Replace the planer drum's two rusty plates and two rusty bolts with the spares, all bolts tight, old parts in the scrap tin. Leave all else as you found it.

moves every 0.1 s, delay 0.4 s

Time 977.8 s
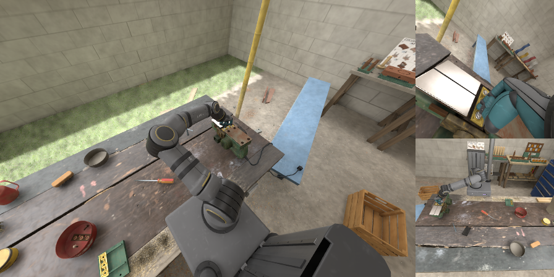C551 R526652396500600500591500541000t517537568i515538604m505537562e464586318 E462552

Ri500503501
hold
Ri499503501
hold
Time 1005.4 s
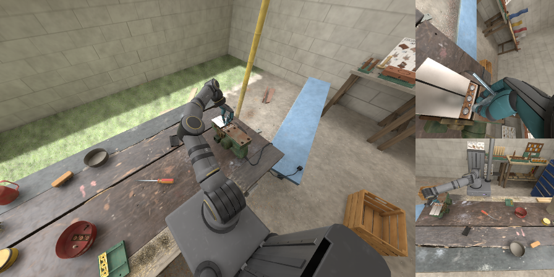C551 R526643398490591460599511501001t513533604i521548605m505545604e484594338 E462552

R496509499504503498500
R497511499503503498500
R499510498
R499508499501501499500
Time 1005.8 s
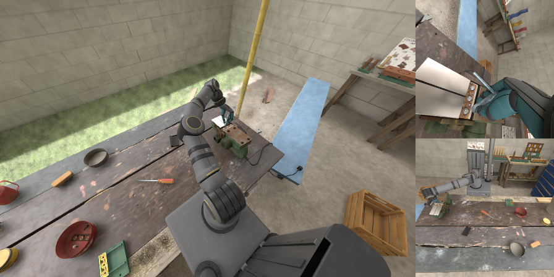C551 R526643398490591461599511501001t513533604i520549606m505545604e484594337 E462552

R498505498
R497503498
R497501497
R496500497501499499500
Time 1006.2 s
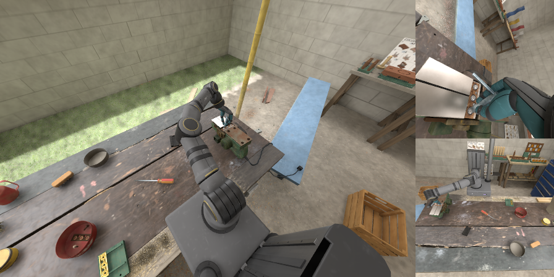C551 R525647397491593464600509498001t513532604i521548606m505545604e481596337 E462552

R495500497504498494500
R494500496508496488500
R493500495511494482500
R492500495513494480500
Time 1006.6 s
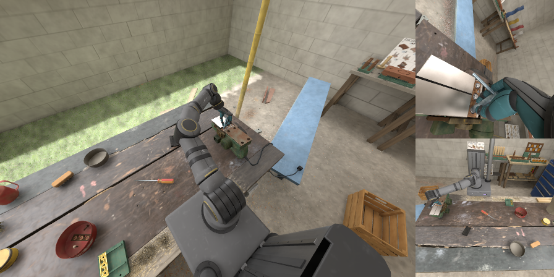C551 R524648397491593465600508498001t513532604i521548606m505545604e480596336 E462552

R493500495513494480500
R494500496512494482500
R497500498507496489500
R500500499503498496500
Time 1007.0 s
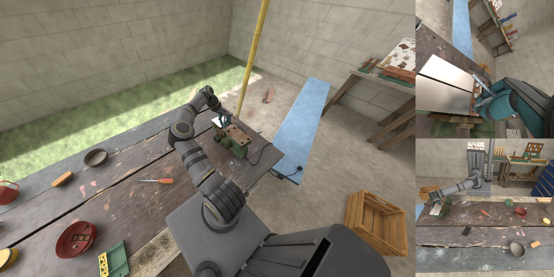C551 R523648396501596470600499502001t513532604i521548606m505545604e474597332 E462552

R502500499503500501500
R503499497505501504500e496497495
R504499496508501506500
R504499495509500506500
